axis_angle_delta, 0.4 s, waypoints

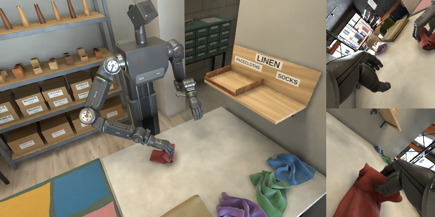R 459 -86 52, 27 30 -92, 61 68 40, 13, tips 13 28 104, 17 54 105, 4 53 105, -11 50 103, -23 51 92. L 402 134 171, 25 0 -97, -91 34 -24, 44, tips 12 -11 104, 18 -67 105, 4 -68 105, -11 -68 102, -23 -70 91. Base. Camera 1139 -428 907, -73 35 -58, 48 87 -8

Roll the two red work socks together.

right position: -1.1 -0.7 -0.6; rotation: 0.73 -0.67 -0.13 14.5; gripper: 0.0; thumb: 0.1 0.5 -0.2; index: 0.0 -0.5 -0.1; middle: 0.0 -0.1 0.0; ring: 0.0 -0.2 -0.1; little: 0.0 0.0 0.0
left position: 0.0 0.0 0.0; rotation: 0.97 -0.11 0.21 0.1; gripper: 4.4; thumb: 0.0 0.0 0.0; index: 0.0 0.0 0.0; middle: 0.0 0.0 0.0; ring: 0.0 0.0 0.0; little: 0.0 0.0 0.0
base: 0.0 0.0 0.0
